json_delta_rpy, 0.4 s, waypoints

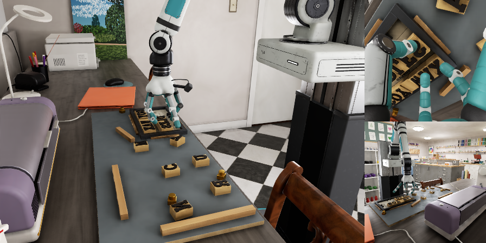R 504 -68 75, 0 2 -100, 100 -3 0, 50, tips 0 -33 147, 112 -36 129, 19 27 146, -20 27 147, -111 -36 131. Base. Camera 622 858 436, -18 -91 -37, -98 19 1

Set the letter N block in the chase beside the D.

{"arm": {"position": {"x": 3.2, "y": 114.0, "z": 6.2}, "rotation": {"roll": 0.9, "pitch": -0.4, "yaw": 9.3}, "thumb": {"thumb_x": 0.0, "thumb_y": -0.1, "thumb_z": 0.0}, "index": {"index_x": 0.6, "index_y": -0.1, "index_z": 0.4}, "middle": {"middle_x": -0.2, "middle_y": -0.3, "middle_z": 0.1}, "ring": {"ring_x": 0.0, "ring_y": 0.2, "ring_z": 0.0}, "little": {"little_x": -1.9, "little_y": -0.5, "little_z": -1.9}}}
